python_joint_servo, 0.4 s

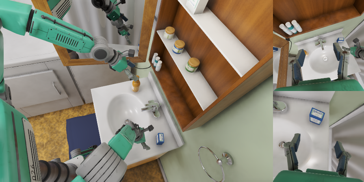R joints 119 -14 22 90 -84 -33 114, 599 -101 152, 47 -20 -86, -32 -95 4, 92. L joints 157 2 14 101 -1 -14 -5, 624 163 475, 65 -23 -72, -28 -96 6, 78. Torso joints 393. Base. Camera 378 -240 1058, 30 44 -85, 89 -45 8
right.servo_j([2.079, -0.246, 0.380, 1.567, -1.467, -0.573, 1.982])
right.gripper.move(0.092)
left.servo_j([2.741, 0.036, 0.245, 1.767, -0.018, -0.236, -0.083])
left.gripper.move(0.078)
torso.move(0.393)
base.move(0.000, 0.000, 0.000)

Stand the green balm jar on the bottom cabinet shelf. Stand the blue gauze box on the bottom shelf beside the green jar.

right.servo_j([1.960, -0.252, 0.397, 1.439, -1.664, -0.707, 2.176])
left.servo_j([2.697, 0.014, 0.319, 1.591, -0.030, -0.168, -0.108])
